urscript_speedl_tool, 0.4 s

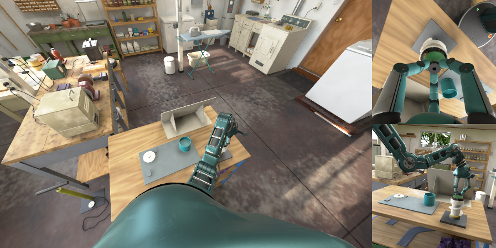R 243 681 421, -1 100 -1, -86 -1 -52, 24, tips 0 -20 152, 18 11 152, -18 10 152. Base. Camera 1713, 0 78 63, 100 0 0

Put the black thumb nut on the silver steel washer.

speedl(in_tool([0.001, -0.001, 0.010, 0.00, 0.00, 0.00]), a=5)
rq_move(208)
set_thumb([0.000, -0.025, 0.009])
set_index([0.031, 0.021, 0.013])
set_middle([-0.027, 0.017, 0.012])
set_base([0.000, 0.000, 0.000])
